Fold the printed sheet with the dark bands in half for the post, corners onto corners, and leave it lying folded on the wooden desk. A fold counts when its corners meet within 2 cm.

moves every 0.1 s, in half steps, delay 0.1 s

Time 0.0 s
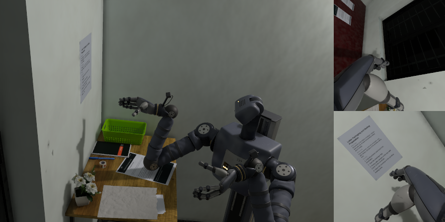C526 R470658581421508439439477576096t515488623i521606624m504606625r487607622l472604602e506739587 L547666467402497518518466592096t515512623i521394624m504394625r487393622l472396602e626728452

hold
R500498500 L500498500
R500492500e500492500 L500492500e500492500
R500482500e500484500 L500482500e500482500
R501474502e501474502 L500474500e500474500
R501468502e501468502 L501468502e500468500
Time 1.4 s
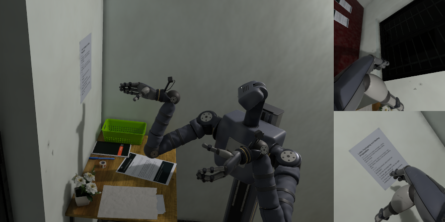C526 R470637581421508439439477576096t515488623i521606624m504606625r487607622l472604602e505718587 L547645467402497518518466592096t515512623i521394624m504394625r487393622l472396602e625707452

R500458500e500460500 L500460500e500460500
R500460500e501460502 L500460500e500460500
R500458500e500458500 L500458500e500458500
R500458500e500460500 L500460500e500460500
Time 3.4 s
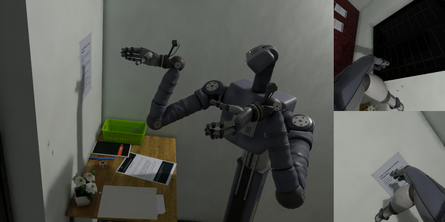C526 R470594581422508439439477576096t515488623i521606624m504606625r487607622l472604602e505675587 L547602467402497518518466592096t515512623i521394624m504394625r487393622l472396602e625664452

R500462500e500462500 L500460500e500462500
R500466500e503466500 L502464499e503464500
R500472500e507474502 L502472499e507472502
R502480499e507484502 L500482500e507480502
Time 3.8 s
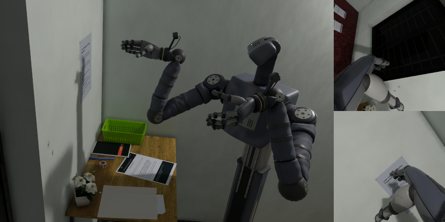C526 R469586581422508439439477576096t515488623i521606624m504606625r487607622l472604602e505667587 L547593467402497518518466592096t515512623i521394624m504394625r487393622l472396602e625656452

R503490500 L500490500
hold
R497498500
hold
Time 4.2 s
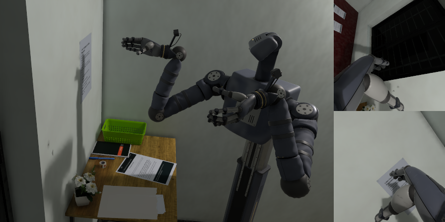C526 R470584581422508439439477576096t515488623i521606624m504606625r487607622l472604602e506665587 L547591467402497518518466592096t515512623i521394624m504394625r487393622l472396602e626653452

R500498500
hold
Rt505503501i500503499
Rt534524502i501513494m500508499r500503499 L501500502
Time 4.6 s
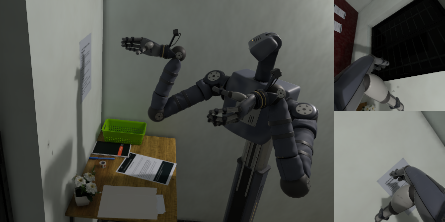C526 R470583581422508439439477576096t515488623i521606624m504606625r487607622l472604602e506665587 L547591467402497518518466592096t515512623i521394624m504394625r487393622l472396602e625653452

Rt557554489i503522488m500522494r499512496l498504497
Rt554581469i505532477m500536486r497525488l494507495 L500500500
Rt517589453i505526479m500533484r496528483l491513489
Rt486568460i503515486m501521486l490516486
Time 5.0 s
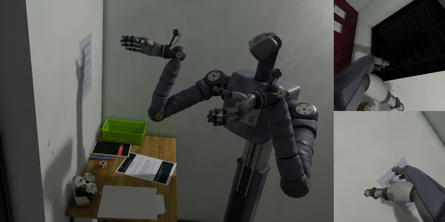C526 R470583581422508439439477576077t571535615i524626614m504628620r486619617l470606601e506664587 L547591467402497518518466592096t515512623i521394624m504394625r487393622l472396602e625653452

Ri501506494m501512489r498510492l493512489
Rt490512492i500504496m500507493r499508492
Rt493505498r499507493l499503497
Rt496502500i500503496l500500499 Lt505497501i500497499m500499500
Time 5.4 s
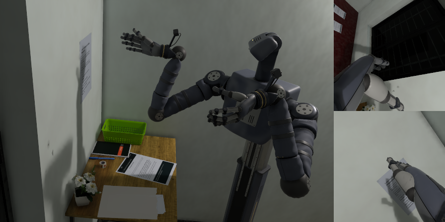C526 R470583581421508439439477576030t560601575i526641601m505652604r483640602l461620589e506664587 L547591467402497518518466592096t515512623i521394624m504394625r487393622l472396602e625653452

Ri500503496 Lt534476501i501487494m500492499r500497499
Rt498501500i501504495 Lt557446489i503478488m500478495r499488496l498496497
Rt500500499i501504496l499504495 Lt554420469i505468477m500465486r497475488l494493495
Ri501502497 Lt517411453i505474479m500468483r496472484l491487489
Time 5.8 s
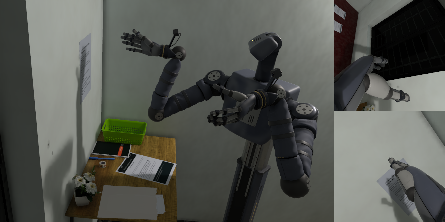C526 R470583581421508439439477576030t556603575i526642599m504654602r482645597l461618591e506664587 L547591467402497518518466592092t548492624i522384620m504385624r487389620l472395602e625653452

Rt500500499i500501498 Lt486432460i503485486m500479486r497480486l490484486
Ri500499501 Li501494494m500489491r498489491l493488489
Lt487486491i500496496m501494494r499493493
Lt493495497m501495495r499494493l499497497
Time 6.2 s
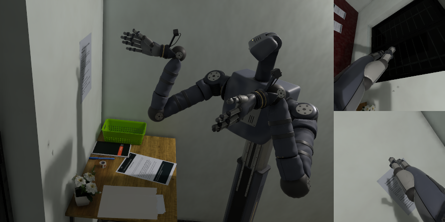C526 R470583581422508439439477576031t556604574i527645595m504654602r482645597l461620588e506664587 L547591467402497518518466592030t563401577i526361602m504352607r483361604l462381591e625653452

R496510495502500499500 L495504504498502497500t496498500i500497496l500500499
R490528487505500494500 L489512508492506493500t497499501i500497496
R482552476510502487500 L480522513486512488500t499500500i501496495
R475574464514502482500 L470532517481518482500i501496496l499496495
